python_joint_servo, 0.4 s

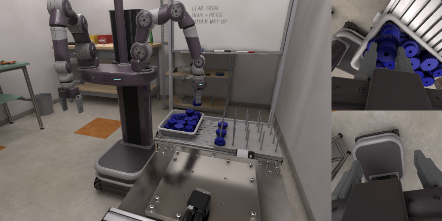R joints -17 21 34 116 0 10 17, 332 -106 131, 0 0 -100, 0 -100 0, 94. L joints 101 13 52 96 -1 19 16, -4 498 127, -1 0 -100, 90 44 -1, 34. Torso joints 575. Base. Camera 1087 691 524, -87 -31 -39, -33 94 -2
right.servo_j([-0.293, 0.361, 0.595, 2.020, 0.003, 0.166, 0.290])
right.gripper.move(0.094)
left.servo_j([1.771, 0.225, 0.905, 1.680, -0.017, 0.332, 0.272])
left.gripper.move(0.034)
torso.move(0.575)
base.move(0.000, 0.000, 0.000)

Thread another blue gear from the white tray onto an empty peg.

left.servo_j([1.735, 0.481, 0.716, 1.355, -0.006, 0.582, 0.166])
left.gripper.move(0.025)
base.move(0.000, 0.000, -0.001)
